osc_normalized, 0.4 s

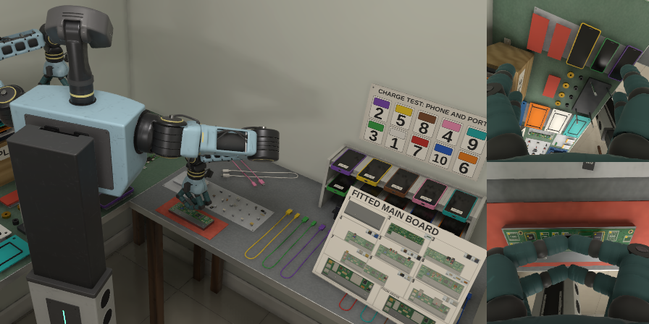R 320 -221 884, -8 3 -100, -35 -94 1, 0, tips 19 -7 109, 19 7 109, -19 6 108, -19 -6 108. L 418 320 1177, 0 0 -100, 0 -100 0, 112, tips 19 66 131, 19 -66 131, -19 -66 131, -19 66 131. Base. Camera -1015 -670 1982, 83 18 -53, 25 -96 7

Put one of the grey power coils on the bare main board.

[-0.016, 0.055, -0.007, 0.000, 0.000, 0.000, 1.00, 0.000, 0.000, 0.000, 0.000, 0.000, 0.000, 0.000, 0.000, 0.000, 0.000, 0.000, 0.000, 0.000, 0.002, -0.001, 0.000, 0.000, 0.000, -1.00, 0.000, 0.000, 0.000, 0.000, 0.000, 0.000, 0.000, 0.000, 0.000, 0.000, 0.000, 0.000, 0.000, 0.000, 0.000]
